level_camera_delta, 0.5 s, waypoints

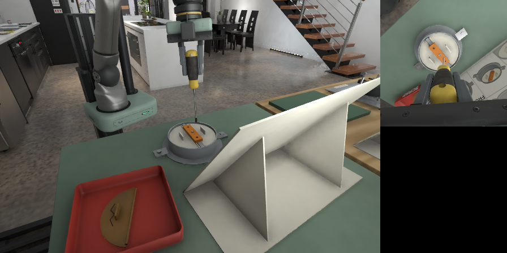R 6 157 546, 7 98 -16, 99 -9 -11, 32. Base. Camera 388, 0 52 85, 100 1 0

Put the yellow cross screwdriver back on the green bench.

R520503546458395518490
